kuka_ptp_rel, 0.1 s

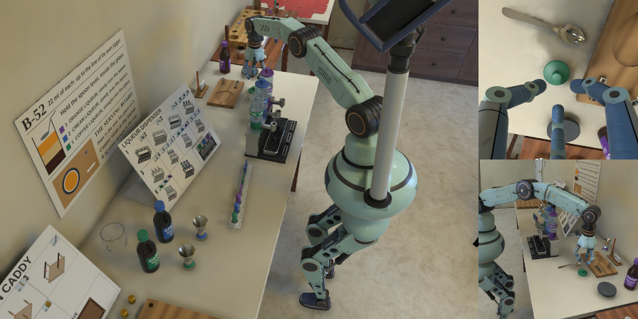R joints 43 59 43 6 74 -29, 495 -460 97, 0 2 -100, 97 -25 -1, 36, tips 0 -26 146, 23 13 146, -23 13 147. Torso joints 288. Base. Camera 112 1165 1094, 20 -71 -68, -96 -27 0

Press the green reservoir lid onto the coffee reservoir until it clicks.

PTP_REL {A1 0.00, A2 0.15, A3 -0.26, A4 0.00, A5 0.13, A6 0.01}
